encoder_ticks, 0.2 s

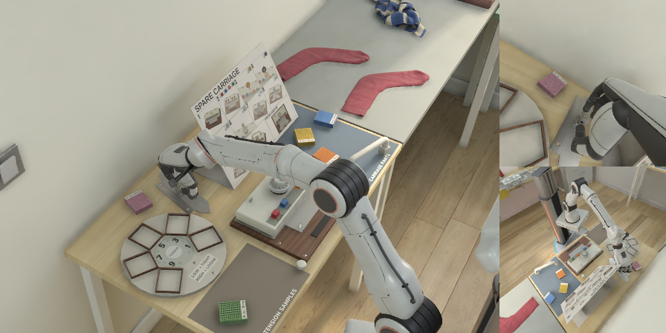R joints 31 33 81 -24 33 6, 703 -402 26, -4 -9 -99, 81 -58 2, 20, tips 24 37 155, 24 96 157, 9 62 106, -14 58 94, -30 56 85. Torso joints 331. Base. Camera 277 847 1391, 12 -71 -70, -98 -19 1
2399,2426,2965,1771,2429,2114,20,24,37,155,24,96,157,9,62,106,-14,58,94,-30,56,85,331,0,0,2048

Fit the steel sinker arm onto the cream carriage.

2400,2439,2975,1767,2404,2133,20,24,37,155,24,96,157,9,62,106,-14,58,93,-30,56,85,331,0,0,2048
